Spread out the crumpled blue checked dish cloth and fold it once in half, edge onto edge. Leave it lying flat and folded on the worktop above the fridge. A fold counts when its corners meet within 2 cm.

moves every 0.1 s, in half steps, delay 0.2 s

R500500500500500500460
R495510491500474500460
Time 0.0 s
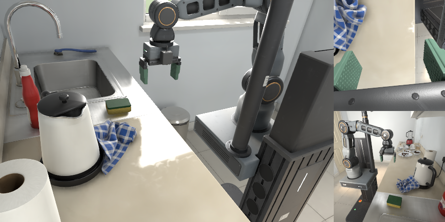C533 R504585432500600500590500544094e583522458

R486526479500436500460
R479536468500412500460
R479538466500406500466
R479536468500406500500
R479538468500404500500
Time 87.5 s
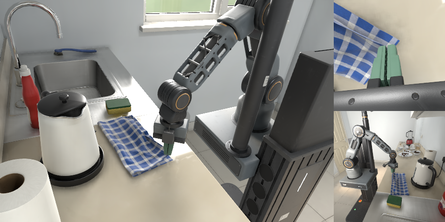C533 R515631400499600500598500479001e569530440

hold
hold
hold
R500508500500500498500
R502518500
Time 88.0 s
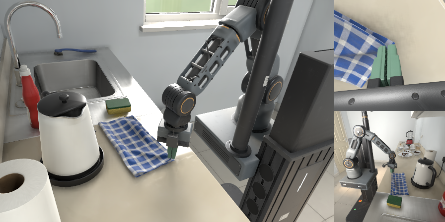C533 R517633399499600500598500479001e570530439

R502522500
R502518500500500500513
R500512500
R500504500
hold
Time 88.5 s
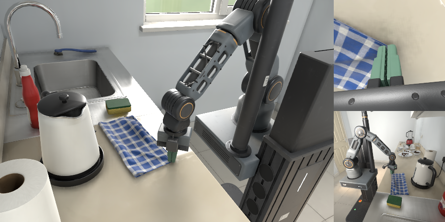C533 R518637399500600500598500479001e568532438

hold
hold
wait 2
R512492499
R520478498
R512454503
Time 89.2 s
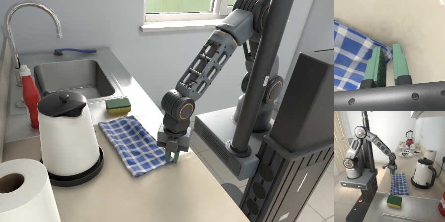C533 R518637399500600500598500479014e568532438

R493438513500492500500
R464450541500468500500
R445472569502442498504
R432488584502428498500
R430492588500426500500
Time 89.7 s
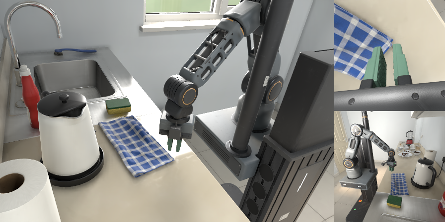C533 R517626402500600500599500489014e573528443

R429492590500426500500
R431492590500426500500
R434496588500426500500
R438502587502430500500
R442512581502434500500
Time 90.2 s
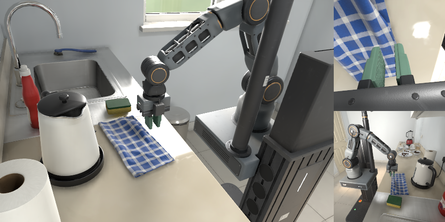C533 R499623426501600500584500554018e566529450

R449520578500436500500
R453524576500438500500
R457524570500444502500
R474516542502464502500
R491506513
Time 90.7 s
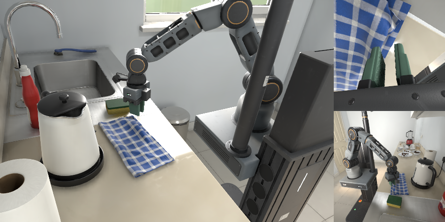C533 R484627448501600500538500593018e556534457

hold
R500500500
R500502502
R502518502
R502536504498500500500
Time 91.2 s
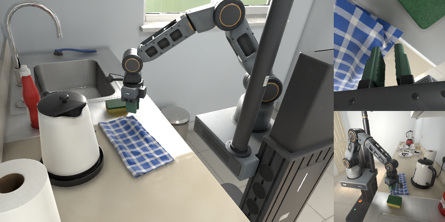C533 R480629453500600501523499597018e553536459

R501538506
R500530504
R502520500
R500514500
R500508500
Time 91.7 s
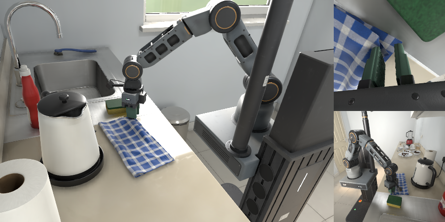C533 R480636454500600500523500597018e550538459

hold
hold
R500498500500500500482
hold
R500500500
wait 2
